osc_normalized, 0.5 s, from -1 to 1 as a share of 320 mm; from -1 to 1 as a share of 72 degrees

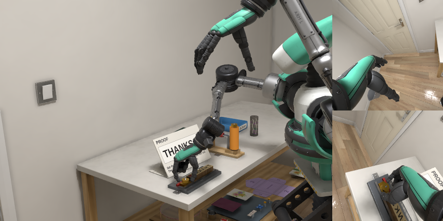R 480 -75 36, 0 0 -100, 100 -5 0, 21, tips 15 22 124, 15 72 125, 6 44 74, -10 40 66, -21 39 59. L 379 355 511, 1 0 -100, -100 0 -1, 96, tips 15 12 123, 21 -106 124, 4 -106 125, -13 -107 122, -28 -104 102. Base. Camera 479 1275 652, 4 -97 -25, -100 -3 -4

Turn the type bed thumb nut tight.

[0.000, 0.000, 0.000, 0.000, 0.000, 0.000, 0.56, 0.000, 0.000, 0.000, 0.000, 0.000, 0.000, 0.000, 0.000, 0.000, 0.000, 0.000, 0.000, 0.000, 0.000, 0.000, 0.000, 0.000, 0.000, 0.000, 0.000, 0.000, -1.00, 0.000, 0.000, 0.000, 0.000, 0.000, 0.000, 0.000, 0.000, 0.000, 0.000, 0.000, 0.000, 0.000, 0.000, 0.000, 0.000, 0.000, 0.000]
